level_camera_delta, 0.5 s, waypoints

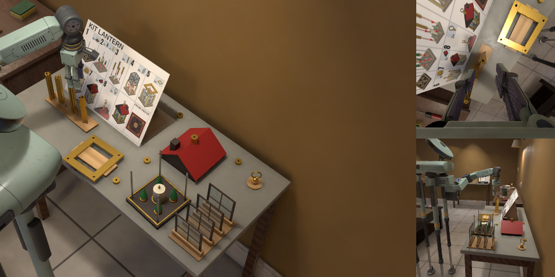R -342 1272 1341, 0 100 0, -25 0 -97, 42. Base. Camera 1504, 6 75 65, 100 -8 0

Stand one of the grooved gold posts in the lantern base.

R415535595501484501500 B500500500
